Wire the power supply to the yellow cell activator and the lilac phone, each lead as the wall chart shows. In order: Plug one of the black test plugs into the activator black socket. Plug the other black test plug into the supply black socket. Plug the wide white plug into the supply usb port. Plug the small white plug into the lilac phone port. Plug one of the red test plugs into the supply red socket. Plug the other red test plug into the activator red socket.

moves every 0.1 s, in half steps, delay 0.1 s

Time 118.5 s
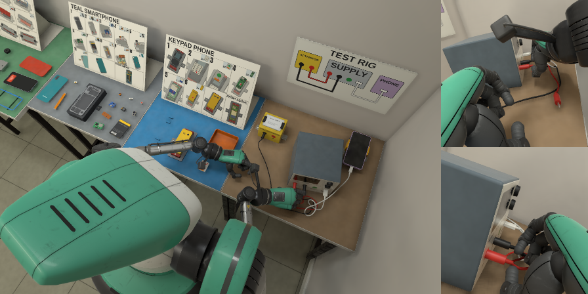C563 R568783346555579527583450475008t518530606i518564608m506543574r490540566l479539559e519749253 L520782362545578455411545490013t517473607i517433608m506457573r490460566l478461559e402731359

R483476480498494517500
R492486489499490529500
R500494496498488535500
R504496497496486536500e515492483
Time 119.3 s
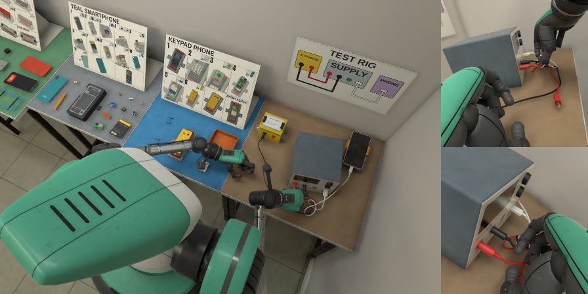C563 R564779342513595529599488493008t518530606i518564608m506543574r490540566l479539559e521746245 L520782362545578455411545490013t517473607i517433608m506457573r490460566l478461559e402731359

R497494496498476530500
R497494496499472529500
R495492497501470525500
R491492496503468521500
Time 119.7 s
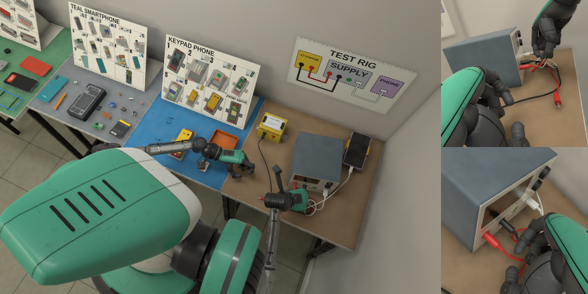C563 R562778341487595527599509513008t518530606i518564608m506543574r490540566l479539559e526744242 L520782362545578455411545490013t517473607i517433608m506457573r490460566l478461559e402731359

R487492494506468521500
R487492496506466519500e531478473
R487492496507466517500
R487494496507464512500
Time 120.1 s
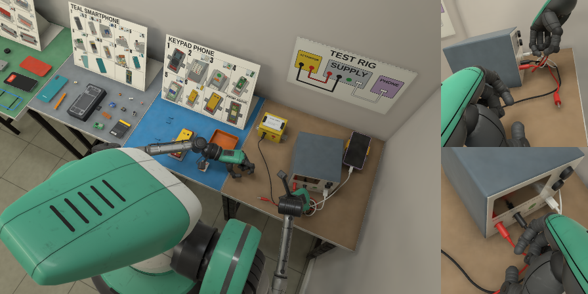C563 R559776340468591524590522537008t518530606i518564608m506543574r490540566l479539559e532741237 L520782362545578455411545490013t517473607i517433608m506457573r490460566l478461559e402731359

R487496496507462508500
R487496496507462504500
R487498498507462499500
R489500499507464495500
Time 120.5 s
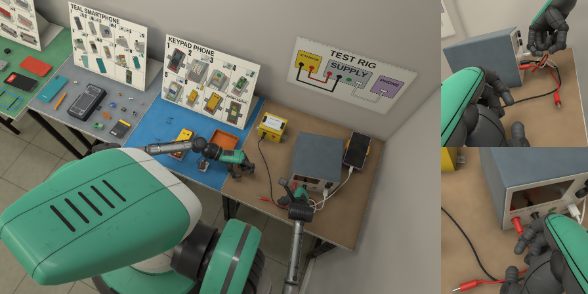C563 R555775339457589518575523562008t518530606i518564608m506543574r490540566l479539559e537736232 L520782362545578456411545490013t517473607i517433608m506457573r490460566l478461559e402731359

R489504499510464489500
R489504499512466488500
R488504501513468486500
R490506502515468483500
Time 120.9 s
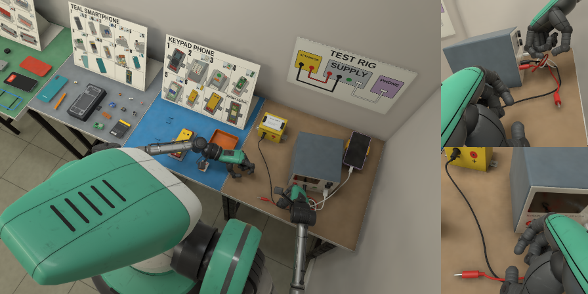C563 R553776339460591514557513581008t518530606i518564608m506543574r490540566l479539559e542731229 L520782362545578455411545490013t517473607i517433608m506457573r490460566l478461559e402731359

R490506502517468484500
R491506500518468486500
R490508502520468487500
R487514503519472489500
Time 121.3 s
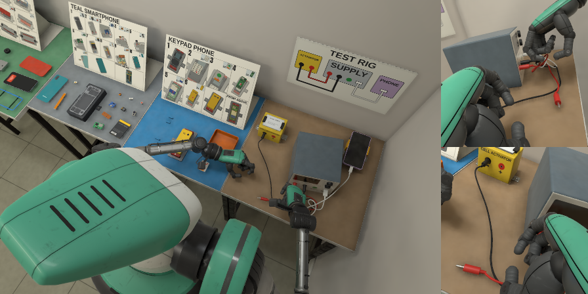C563 R551778340468593516537497593008t518530606i518564608m506543574r490540566l479539559e545727226 L520782362545578455411545490013t517473607i517433608m506457573r490460566l478461559e402731359

R483522503512482493500
R483528503505492498500
R487518503
R496506500500500500500
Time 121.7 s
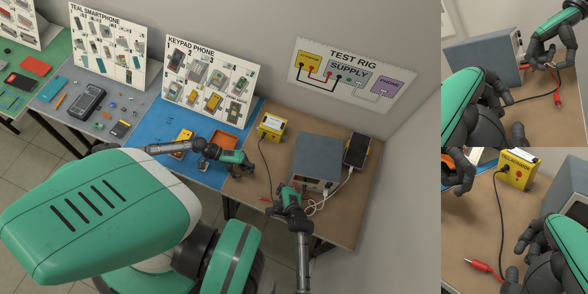C563 R548782341469593520525488596008t518530606i518564608m506543574r490540566l479539559e547725225 L520782362545578456411545490013t517473607i517433608m506457573r490460566l478461559e402731359

hold
hold
R486524502
R471546504
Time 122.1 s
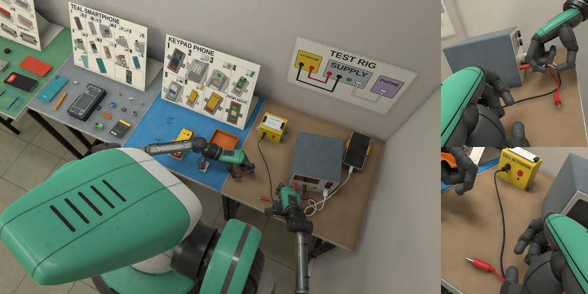C563 R548783341470593520525488596008t518530606i518564608m506543574r490540566l479539559e547725225 L520782362545578456411545490013t517473607i517433608m506457573r490460566l478461559e402731359

R473544505
R485532504
R493526501
R498522499
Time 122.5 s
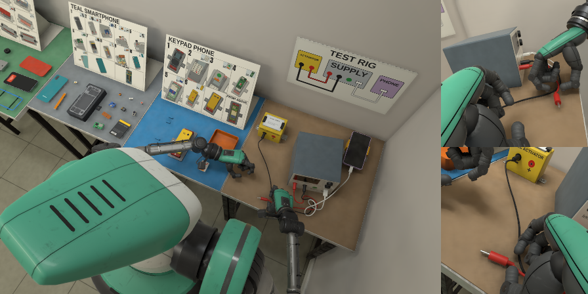C563 R543792341469593520525488596008t518530606i518564608m506543574r490540566l479539559e543729227 L520782362545578456411545490013t517473607i517433608m506457573r490460566l478461559e402731359

R500512500
hold
hold
R498502499t500504501i501495500
R498500499
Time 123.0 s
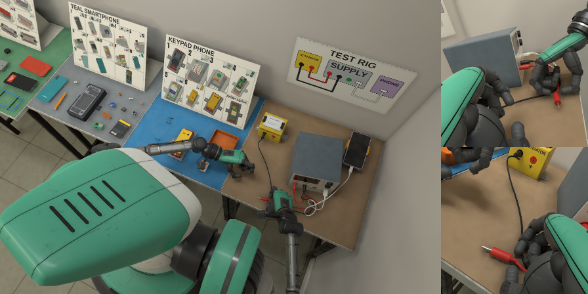C563 R543794341470593520525488596007t518531606i518564608m506543574r490540566l479539559e543730228 L520782362545578456411545490013t517473607i517433608m506457573r490460566l478461559e402731359

Ri501494500
Rt499502500i500494499
Ri500494500
Rt499502500i500495500
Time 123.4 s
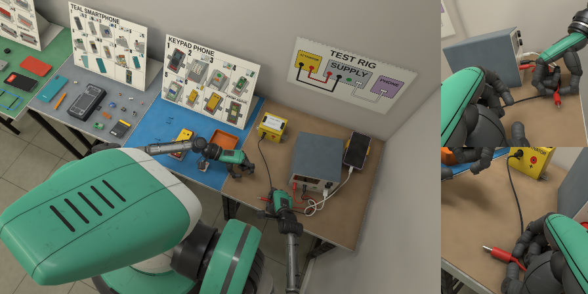C563 R543794341470593520525488596000t518535606i519557608m506543574r490540566l479539559e543730227 L520782362545578455411545490013t517473607i517433608m506457573r490460566l478461559e402731359

Rt500502500i501495499
Rt500503500i500500499
R500496500500502500500t500499500i500498499 L499498502497500501500
R501478503t500502498i501496498m500501499r500500499 L497496516495496506500
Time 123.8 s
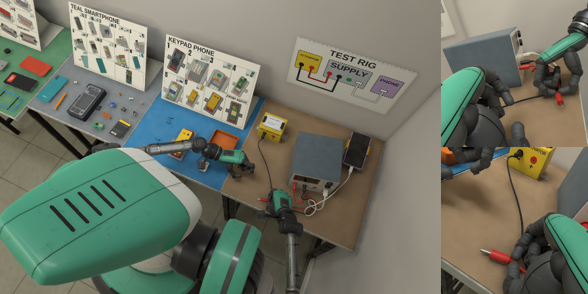C563 R543794341470593520525488596000t518536607i519554608m506543574r490540566l479539559e543730227 L520782362545578456411545490013t517473607i517433608m506457573r490460566l478461559e402731359

R499462506500506500500t500504497i501493497m500500497r500500497l501500498 L494494530488490514500
R498468517495518502500t501503498i501496498m500500497 L490492542484486519500
R498484526491530505500t500503499m500500497r500500497l501500497 L487490549480484522500
R499494533490536506500m500500497r500500497 L485488553479482521500
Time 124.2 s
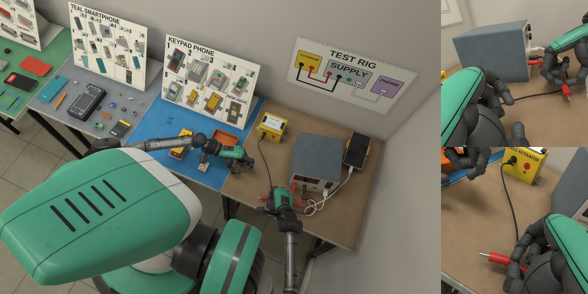C563 R543788343470593520532490594000t517536606i519552608m506543572r490540564l479539558e538732227 L519781367540578452409536482013t517473607i517433608m506457573r490460566l478461559e402727363

R498498532489536508500m500500497r500500497l500500498 L485486553478480518500
R498498532489536508500t501505498i501496498m500500497l500501498 L485482553479478516500
R497498534490536506500i501495498m500500497r500501497l500501498 L483480554477478515500e493466523
R494498535492536507500t501506497i500494497m500500497l500501498e450530551 L483478556477476511500e492468521
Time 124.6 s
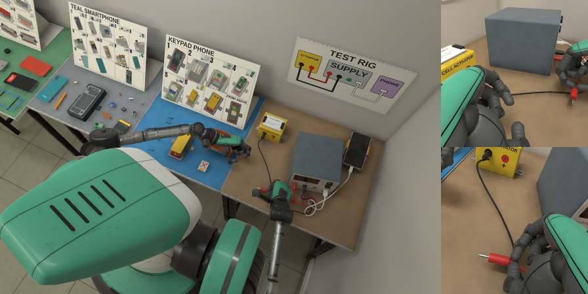C563 R543788350470593521556499583000t517536606i520552608m506543568r490540560l479539555e524742236 L516778378537575445409519463013t517473607i517433608m506457573r490460566l478461559e401721368

R494496535494536508500t501507497m500500497r500501498l500501498e475520546 L483476556478474509500
R493494537496536509500i501494496m500501498r500501498l500501498e496514540 L483476561480474510500
R492494539496536509500m500501498e506512543 L487476567481474511500
R490494539496536507500l500501499e508512546 L490476571483472512500
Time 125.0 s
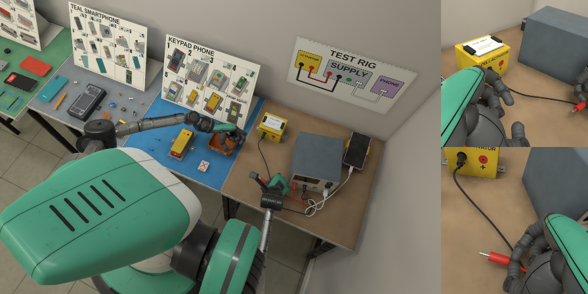C563 R541787358470592525576507565000t517536607i519551608m506544564r490541558l479541552e518747246 L512772391542568441417504445013t517473607i517433608m506457573r490460566l478461559e400714372

R489492541498538508500i500493496m500501499r499501499e510512547 L489478573485472513500
R486492542498538508500e511510550 L491482564487476509500
R486492542498538508500e512506553 L493486550490482506500
R489492541499536506500e515504556 L498492528496490505500
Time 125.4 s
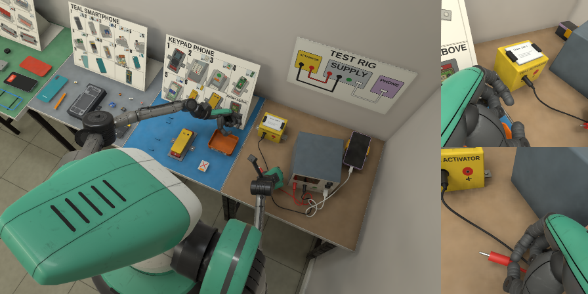C563 R539785367472591532590513541000t517536607i519551608m506545563r490542556l478542551e520750256 L510768406549565442429490430013t517473607i517433608m506457573r490460566l478461559e401708376

R490492539499536506500e517502557 L500496509499496502500
R493492537498538508500e518498558
R498492535497538510500e520494559
R502492532497536510500e523492558
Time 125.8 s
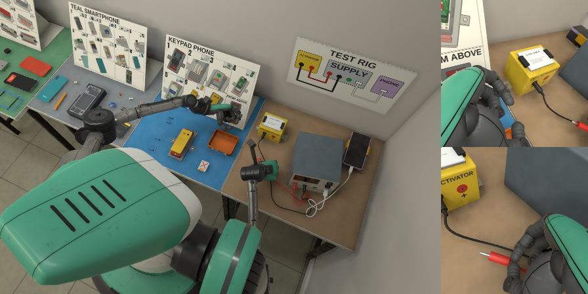C563 R537784376477590538597519515000t517536607i519551608m506545563r490542556l478542551e523750268 L510767409550565442433487427013t517473607i517433608m506457573r490460566l478461559e402707376

R504492529497536510500e524490556
R508492524497536510500e525488554
R511494523497536512500e523484553
R513494524497536512500e523482553
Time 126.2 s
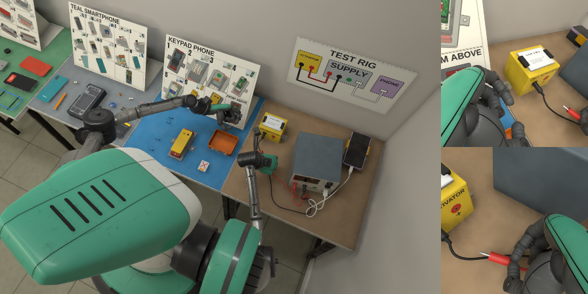C563 R538782382482589542596526488000t517536607i519551608m506545563r490542556l478542551e528748280 L510767409550565443433487427013t517473607i517433608m506457573r490460566l478461559e402707376

R513494524497534512500e524480552
R516502530497528510500e520478550
R519510538498522508500e516476550
R516512535e509480540
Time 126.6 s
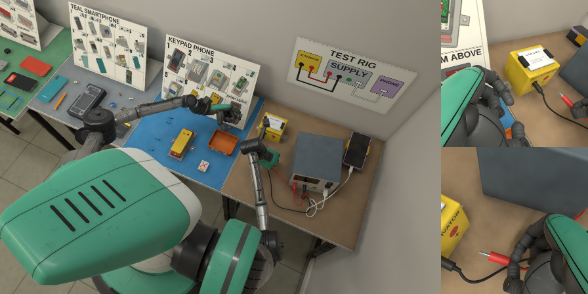C563 R542782388485588545587533464000t517536607i519551608m506545563r490542556l478542551e533744291 L510767409550565443433487427013t517473607i517433608m506457573r490460566l478461559e402707376

R512512526499504502500e510486525
R506506514e509492513
hold
hold
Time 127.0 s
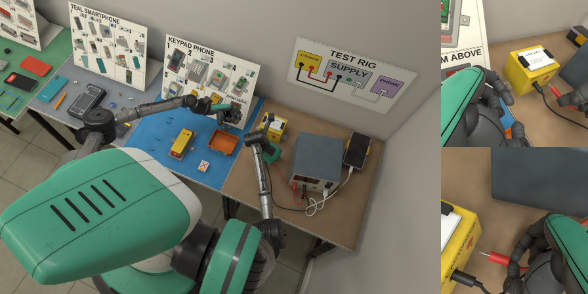C563 R544784394486588545585534459000t517536607i519551608m506545563r490542556l478542551e535740297 L510767409550565442433487427013t517473607i517433608m506457573r490460566l478461559e402707376

hold
R503500504499504502500
R506498510496508503500e504488520
R507496512495510502500e509482527
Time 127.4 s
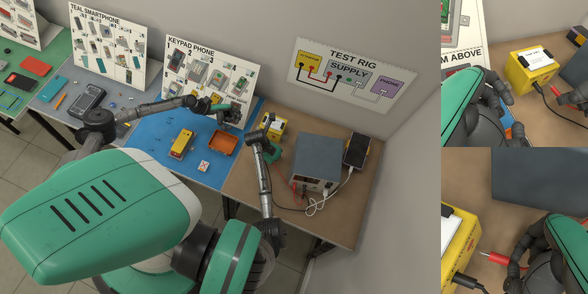C563 R545784394486588545584535457000t517536607i519551608m506545563r490542556l478542551e535740298 L510767409550565443433487427013t517473607i517433608m506457573r490460566l478461559e402707376

R508496511495510502500e508482524
hold
R501498503499502502500
hold
